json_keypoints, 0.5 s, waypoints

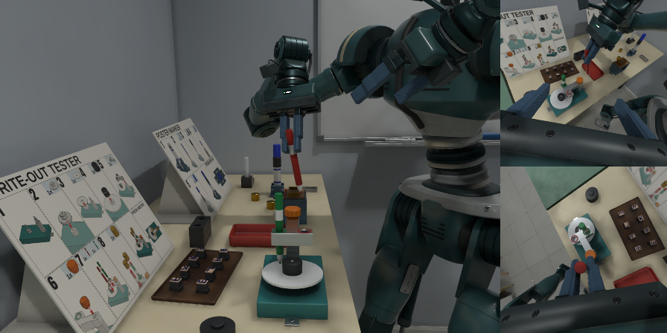R 377 -60 267, 24 37 -90, 66 -74 -13, 13. L 322 133 370, 24 -76 -61, -97 -25 -6, 110. Base. Camera 804 661 402, -41 -89 -20, -90 43 -3
{"right": {"points": [348.9, -104.3, 374.4, 366.1, -47.6, 268.8, 388.1, -72.0, 264.5]}, "left": {"points": [293.4, 223.7, 442.8, 258.9, 116.3, 366.0, 384.4, 149.0, 373.9]}, "base": [0.0, 0.0, 0.000]}

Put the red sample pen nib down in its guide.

{"right": {"points": [286.3, -38.6, 353.1, 327.7, 16.1, 254.1, 341.6, 1.7, 253.9]}, "left": {"points": [293.2, 223.8, 442.8, 258.7, 116.3, 366.1, 384.3, 149.0, 374.0]}, "base": [0.1, -0.1, 0.000]}
